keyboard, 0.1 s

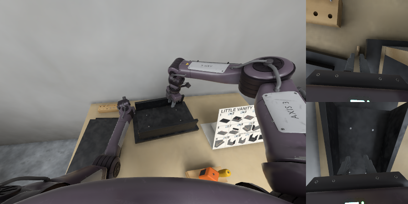R 126 548 445, 0 100 1, 36 1 -93, 36. L -193 718 450, -4 98 21, 98 0 18, 13. Base. Head 0 50. Camera 1502, 0 77 64, 100 0 0

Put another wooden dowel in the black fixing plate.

L> f2
